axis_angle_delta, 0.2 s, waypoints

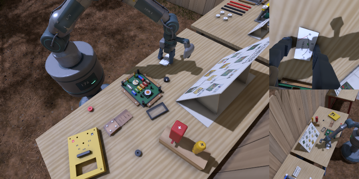R 479 478 12, 8 2 -100, 97 23 8, 65. Base. Camera 892 -25 697, -49 25 -84, 62 78 -13

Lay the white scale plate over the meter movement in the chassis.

position: 0.0 0.0 -0.3; rotation: 0.18 0.19 0.96 0.8; gripper: 4.0
base: 0.0 -0.1 0.0
